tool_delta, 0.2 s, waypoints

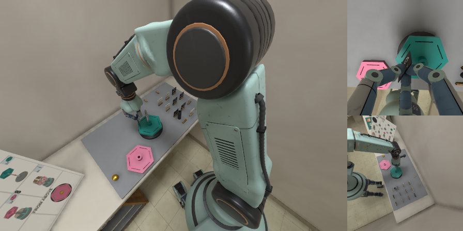R -189 488 344, -3 100 -1, 94 3 34, 0, tips 0 -8 147, 7 5 146, -6 5 146. Base. Camera 1498, 0 81 59, 100 0 0

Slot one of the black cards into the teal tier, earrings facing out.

R504501523500500504499t500508495i493495496m508494495 B500500500
